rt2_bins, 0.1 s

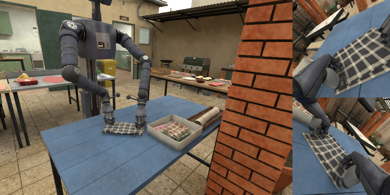R 361 -141 20, 21 -3 -98, 85 -49 19, 32, tips 13 23 124, 21 71 126, 4 70 126, -13 71 122, -27 73 109. L 524 -51 16, -1 -5 -100, -58 81 -3, 21, tips 15 -30 123, 21 -66 125, 4 -67 125, -13 -63 122, -28 -64 109. Base. Camera 1106 -750 529, -56 76 -32, 79 61 4

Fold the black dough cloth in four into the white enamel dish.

0 128 128 130 128 128 128 155 128 128 128 128 128 128 128 128 128 128 128 128 128 128 128 128 128 130 128 128 128 195 128 128 128 128 128 128 128 128 128 128 128 128 128 128 128 128 128 128
